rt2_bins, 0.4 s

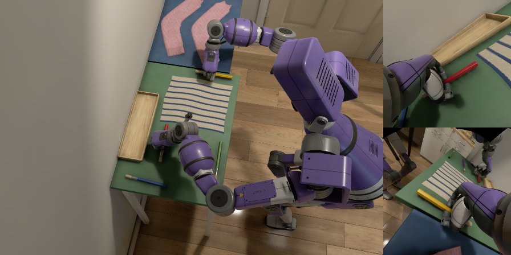R 512 -318 5, 0 0 -100, -1 100 0, 3, tips 18 33 106, 19 58 107, 7 44 71, -10 41 63. L 649 63 6, 0 1 -100, -100 -8 -1, 4, tips 18 -32 106, 19 -59 108, 6 -43 70, -10 -40 62. Base. Camera 385 613 1402, 11 -42 -90, -98 -21 -2

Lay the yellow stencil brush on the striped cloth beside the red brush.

0 133 125 149 132 125 79 254 128 129 128 128 127 128 128 128 125 128 128 126 127 91 161 128 127 124 254 128 128 128 128 130 128 128 128 126 128 127 126 128 128 128
